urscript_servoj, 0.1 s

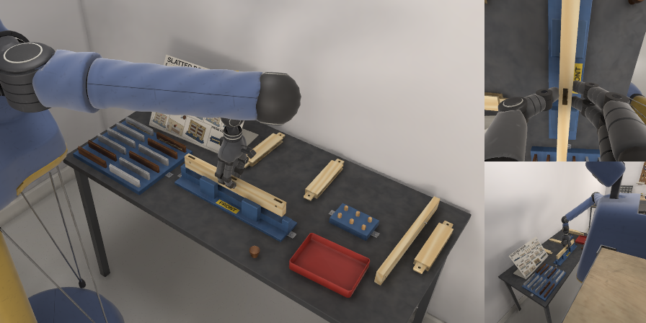R joints 93 63 -123 116 -61 -12 -41, 587 -428 102, 1 1 -100, -100 0 -1, 16, tips 0 -19 176, 15 19 178, -15 19 178. Torso joints 806. Base. Camera -499 -1289 1331, 61 46 -64, 61 -79 0
servoj([1.6296, 1.1060, -2.1553, 2.0217, -1.0606, -0.2089, -0.7133])
rq_move(229)
set_thumb([0.000, -0.019, 0.176])
set_index([0.015, 0.019, 0.178])
set_middle([-0.015, 0.019, 0.178])
set_torso([0.806])
set_base([0.000, 0.000, 0.0000])

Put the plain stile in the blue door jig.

servoj([1.6105, 1.1027, -2.1563, 2.0109, -1.0426, -0.2203, -0.7233])
rq_move(253)
set_thumb([0.000, 0.005, 0.164])
set_index([0.015, -0.002, 0.169])
set_middle([-0.015, -0.002, 0.169])
set_base([0.000, 0.000, 0.0001])
